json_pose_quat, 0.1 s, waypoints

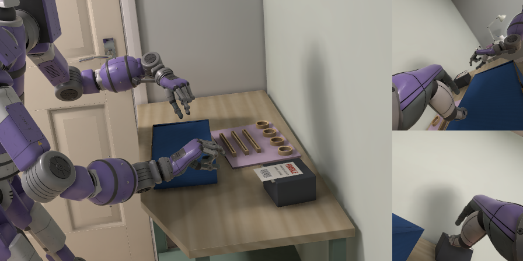R 566 -24 108, 82 31 -47, 48 6 87, 14, tips 15 26 125, 16 67 125, 6 43 75, -10 40 66. L 457 268 140, 31 -40 -86, -53 68 -51, 21, tips 15 -20 124, 16 -69 126, 6 -44 74, -10 -40 66. Base. Camera 633 -1491 815, -8 92 -39, 100 4 -9
{"right": {"position": [0.566, -0.024, 0.108], "rotation": [0.268, 0.527, 0.678, 0.437], "gripper": 0.014, "thumb": [0.015, 0.026, 0.125], "index": [0.016, 0.067, 0.125], "middle": [0.006, 0.043, 0.075], "ring": [-0.010, 0.040, 0.066]}, "left": {"position": [0.457, 0.268, 0.140], "rotation": [0.083, -0.315, 0.912, -0.249], "gripper": 0.021, "thumb": [0.015, -0.020, 0.124], "index": [0.016, -0.069, 0.126], "middle": [0.006, -0.044, 0.074], "ring": [-0.010, -0.040, 0.066]}, "base": [0.000, 0.000, 0.000]}

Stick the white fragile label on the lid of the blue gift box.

{"right": {"position": [0.607, -0.058, 0.092], "rotation": [0.272, 0.527, 0.679, 0.433], "thumb": [0.014, 0.026, 0.125], "index": [0.015, 0.067, 0.125], "middle": [0.006, 0.043, 0.074]}, "left": {"position": [0.455, 0.269, 0.140], "rotation": [0.098, -0.296, 0.916, -0.250], "gripper": 0.015, "thumb": [0.015, -0.024, 0.124], "index": [0.016, -0.064, 0.126], "middle": [0.006, -0.043, 0.073]}}
